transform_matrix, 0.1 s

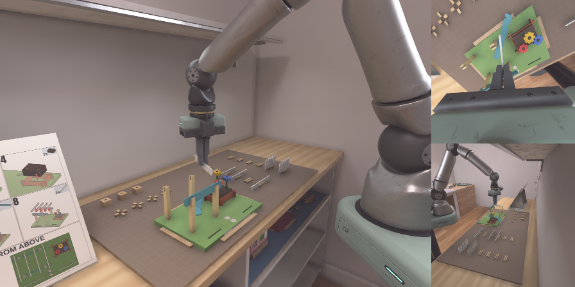R 452 -212 968, -1 0 -100, -97 -26 1, 2. Base. Camera 521 447 1202, -15 -95 -27, -99 15 0
matrix: 0.260 -0.966 -0.006 0.452 -0.966 -0.260 -0.003 -0.212 0.001 0.006 -1.000 0.968; gripper: 0.002
base: 0.000 0.000 0.000

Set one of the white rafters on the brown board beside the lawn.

matrix: 0.470 -0.882 0.000 0.490 -0.882 -0.470 0.003 -0.174 -0.002 -0.002 -1.000 0.967; gripper: 0.000
